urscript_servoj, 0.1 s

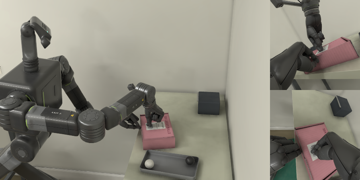R joints 92 6 -85 70 87 -68 11, 517 97 869, -24 -11 -96, 55 80 -23, 0, tips 8 52 121, 19 45 123, 6 45 64, -10 42 58, -21 41 53. L joints 21 16 -55 122 -60 -87 72, 465 104 843, 72 18 -67, -60 -32 -73, 0, tips 9 -46 121, 19 -48 124, 6 -43 68, -10 -41 61, -22 -41 55. Torso joints 210. Base. Camera 746 -1181 1727, -19 87 -46, 98 19 -5
servoj([1.6066, 0.1008, -1.4865, 1.2149, 1.5222, -1.1862, 0.1907]) # right
rq_move(255) # right
set_thumb([0.008, 0.052, 0.121]) # right
set_index([0.019, 0.045, 0.123]) # right
set_middle([0.006, 0.045, 0.064]) # right
set_ring([-0.010, 0.042, 0.058]) # right
set_little([-0.021, 0.041, 0.053]) # right
servoj([0.3598, 0.2878, -0.9637, 2.1266, -1.0432, -1.5124, 1.2613]) # left
rq_move(255) # left
set_thumb([0.009, -0.046, 0.121]) # left
set_index([0.019, -0.048, 0.124]) # left
set_middle([0.006, -0.043, 0.068]) # left
set_ring([-0.010, -0.041, 0.061]) # left
set_little([-0.022, -0.041, 0.055]) # left
set_torso([0.210])
set_base([0.000, 0.000, 0.0000])

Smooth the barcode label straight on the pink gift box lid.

servoj([1.6404, 0.1045, -1.4955, 1.2205, 1.5582, -1.2010, 0.1949]) # right
set_thumb([0.014, 0.047, 0.123]) # right
set_index([0.019, 0.048, 0.124]) # right
set_middle([0.006, 0.044, 0.067]) # right
set_ring([-0.010, 0.041, 0.059]) # right
set_little([-0.021, 0.041, 0.054]) # right
servoj([0.3567, 0.3007, -0.9548, 2.1794, -1.0337, -1.5294, 1.2246]) # left
set_thumb([0.013, -0.034, 0.123]) # left
set_index([0.019, -0.058, 0.127]) # left
set_middle([0.007, -0.043, 0.071]) # left
set_ring([-0.010, -0.041, 0.063]) # left
set_little([-0.021, -0.039, 0.057]) # left
set_base([0.000, 0.000, 0.0001])
